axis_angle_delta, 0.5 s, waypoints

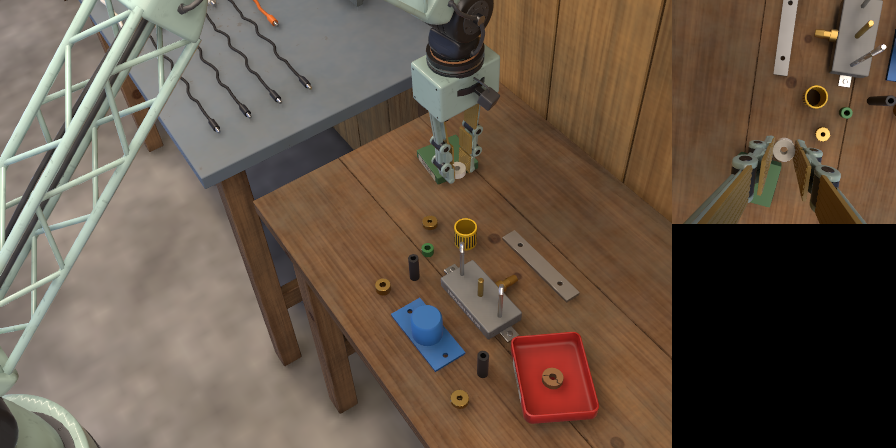R 892 156 109, 2 1 -100, -100 -2 -2, 30. Camera 313 -652 1140, 24 60 -76, 86 -50 -12

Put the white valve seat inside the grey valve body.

position: -8.8 -17.9 3.5; rotation: -0.64 0.77 -0.02 1.1; gripper: 2.1
